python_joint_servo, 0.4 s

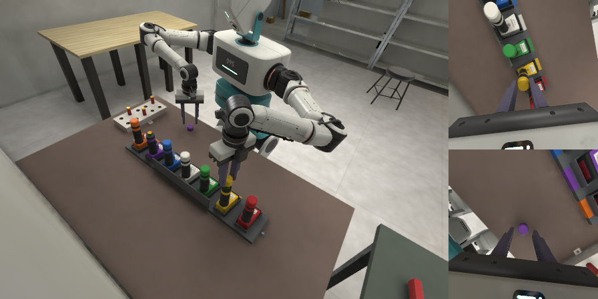R joints 98 29 -104 129 -91 78 40, 301 -84 55, 0 0 -100, 85 -52 0, 50. L joints 92 63 -72 94 -88 109 -60, 459 382 195, 0 0 -100, -100 3 0, 32. Torso joints 300. Base. Camera 779 674 747, -50 -51 -70, -77 63 9
right.servo_j([1.710, 0.513, -1.819, 2.255, -1.588, 1.354, 0.706])
right.gripper.move(0.050)
left.servo_j([1.600, 1.105, -1.262, 1.639, -1.536, 1.905, -1.056])
left.gripper.move(0.032)
torso.move(0.300)
base.move(0.000, 0.000, 0.000)

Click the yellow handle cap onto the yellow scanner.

right.servo_j([1.681, 0.496, -1.886, 2.242, -1.657, 1.304, 0.711])
left.servo_j([1.581, 1.111, -1.269, 1.643, -1.543, 1.889, -1.059])
left.gripper.move(0.000)
torso.move(0.295)
